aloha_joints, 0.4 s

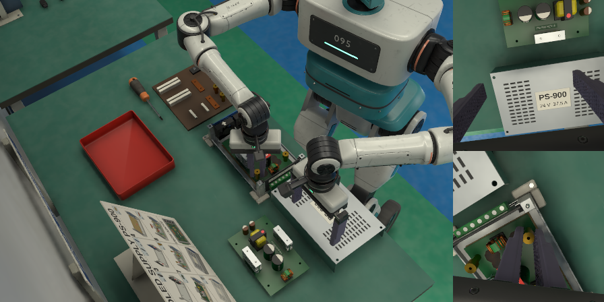R joints 94 20 -98 96 -87 83 -142, 444 -48 50, 0 0 -100, 61 -80 0, 16. L joints 112 34 -105 84 -72 90 -148, 519 191 167, 0 0 -100, -26 -97 0, 128. Torso joints 300. Base. Camera 1035 475 1267, -40 -43 -81, -65 75 -8
[1.954, 0.593, -1.831, 1.458, -1.255, 1.569, -2.577, 1.00, 1.638, 0.357, -1.703, 1.671, -1.520, 1.456, -2.486, 0.12, 0.300, 0.000, 0.000, 0.000]

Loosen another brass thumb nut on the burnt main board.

[1.957, 0.592, -1.829, 1.457, -1.254, 1.572, -2.578, 1.00, 1.654, 0.356, -1.717, 1.672, -1.506, 1.446, -2.343, 0.24, 0.298, 0.000, 0.000, 0.000]
